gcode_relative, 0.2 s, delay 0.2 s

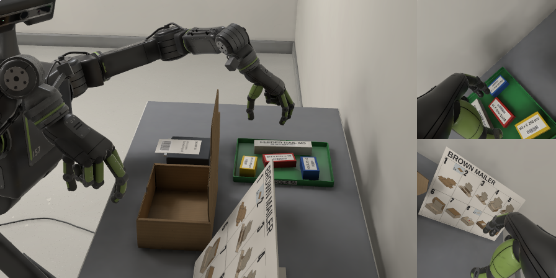R 439 -379 1145, 0 0 -100, 100 0 0, 67, tips 15 5 124, 24 86 125, 6 89 125, -10 40 66, -22 39 60. L 585 281 1004, -2 -1 -100, -99 -12 2, 67, tips 15 -5 124, 24 -86 125, 6 -89 125, -10 -40 66, -21 -39 60. Base. Camera 913 -1204 1723, -28 84 -46, 95 32 1

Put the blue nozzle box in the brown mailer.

T1 G91 G1 X0.5 Y-0.3 Z-0.4 A0.0 B0.0 C0.0 S36.7
T1 M100 (thumb) 0.0 4.5 0.0
T1 M100 (middle) 0.0 -4.1 0.0
T2 G91 G1 X40.8 Y3.8 Z-23.9 A-0.1 B0.1 C3.6 S52.6
T2 M100 (thumb) 0.0 -3.4 0.1
T2 M100 (index) 0.0 1.2 0.1
T2 M100 (middle) 0.0 1.1 0.1
